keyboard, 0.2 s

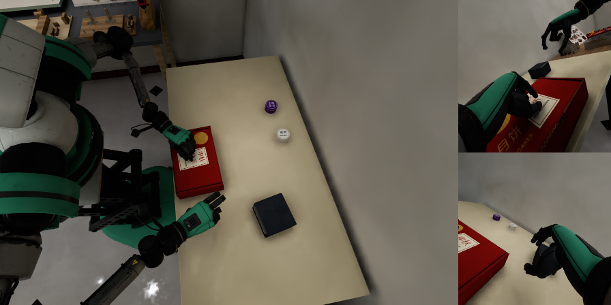R -53 691 160, 32 82 48, 77 -52 37, 50, tips 15 14 124, 24 79 126, 7 79 125, -10 40 66, -21 39 59. L -155 770 351, 32 81 -48, -78 52 34, 1, tips 17 -36 124, 15 -61 125, 6 -44 74, -10 -40 66, -21 -39 60. Base. Camera 854, 1 90 44, 100 -1 0

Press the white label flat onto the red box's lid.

L> d10 r6 w2 z6 thumb -1 2 1
